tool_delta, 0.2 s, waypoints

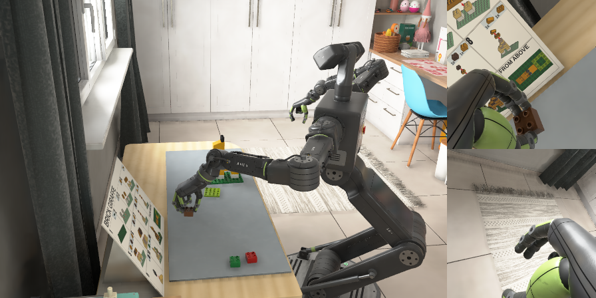R 417 820 2265, -1 100 -2, -80 0 60, 50, tips 15 14 124, 24 79 125, 6 79 126, -10 40 66, -21 39 60. L -110 809 1323, 1 100 0, 100 -1 0, 26, tips 15 -26 124, 24 -66 126, 6 -67 125, -10 -42 56, -22 -42 51. Base. Camera 911, 1 40 92, 100 -1 0

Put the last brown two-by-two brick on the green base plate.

R500500500500500500499t500500500i500500500m500500500r500500500l500500500 L544501497500501519485t503474492i498514496m499513495r500499499l500500500
